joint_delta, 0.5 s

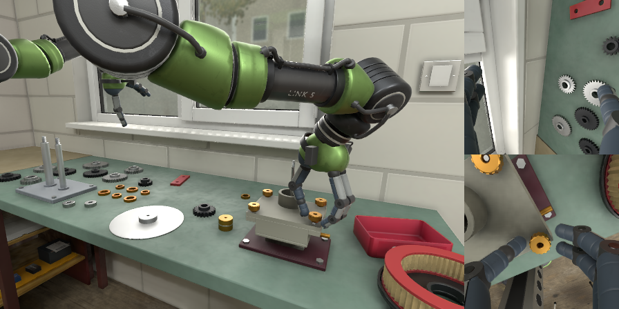R joints 46 -5 93 38 -102 71, 349 -402 110, 0 0 -100, -41 -91 0, 33, tips 0 -26 146, 12 24 146, -12 24 146. L joints 5 2 112 -1 -111 -6, 563 260 288, 69 1 -72, -72 1 -69, 126, tips 0 75 145, 12 -74 147, -12 -74 147. Torso joints 823. Base. Camera -121 -441 315, 89 41 -21, 42 -91 2

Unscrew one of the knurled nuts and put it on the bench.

R493498503502503504499t500500500i500500500m500500500 L500501498500500500500 B500500500
